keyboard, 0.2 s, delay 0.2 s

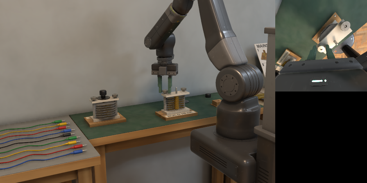R 112 373 1478, 0 100 0, 95 0 -32, 31. Base. Camera 494, -1 25 97, 100 3 0

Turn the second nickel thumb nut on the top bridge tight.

> q24
